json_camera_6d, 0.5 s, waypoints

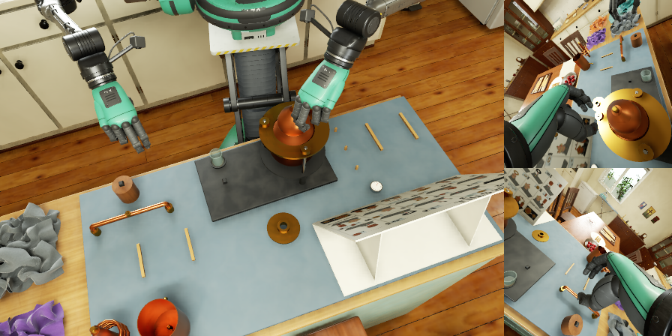R -256 -68 850, 13 62 78, 45 66 -60, 37, tips 15 21 124, 24 73 125, 6 72 125, -10 40 66, -21 39 59. L 128 -113 825, 6 52 85, 66 -66 35, 31, tips 15 -24 124, 24 -70 125, 6 -70 125, -9 -40 66, -21 -39 60. Base. Camera 929, -7 -51 -85
{"right": {"position": [-0.256, -0.068, 0.850], "rotation": [0.885, -0.424, 0.193, 0.448, 0.662, -0.601], "gripper": 0.037, "thumb": [0.015, 0.021, 0.124], "index": [0.024, 0.073, 0.125], "middle": [0.006, 0.072, 0.125], "ring": [-0.010, 0.040, 0.066], "little": [-0.021, 0.039, 0.059]}, "left": {"position": [0.128, -0.113, 0.825], "rotation": [-0.750, -0.538, 0.385, 0.659, -0.664, 0.355], "gripper": 0.031, "thumb": [0.015, -0.024, 0.124], "index": [0.024, -0.070, 0.125], "middle": [0.006, -0.070, 0.125], "ring": [-0.009, -0.040, 0.066], "little": [-0.021, -0.039, 0.060]}, "base": [0.000, 0.000, 0.000]}

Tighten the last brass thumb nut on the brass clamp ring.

{"right": {"position": [-0.256, -0.068, 0.850], "rotation": [0.885, -0.423, 0.193, 0.448, 0.662, -0.601], "gripper": 0.037, "thumb": [0.015, 0.021, 0.124], "index": [0.023, 0.072, 0.126], "middle": [0.007, 0.072, 0.125], "ring": [-0.010, 0.040, 0.066], "little": [-0.021, 0.040, 0.059]}, "left": {"position": [0.135, -0.147, 0.844], "rotation": [-0.989, -0.080, 0.124, 0.133, -0.851, 0.507], "gripper": 0.031, "thumb": [0.015, -0.024, 0.124], "index": [0.024, -0.070, 0.125], "middle": [0.006, -0.069, 0.126], "ring": [-0.009, -0.040, 0.067], "little": [-0.021, -0.039, 0.059]}, "base": [0.000, 0.000, 0.000]}
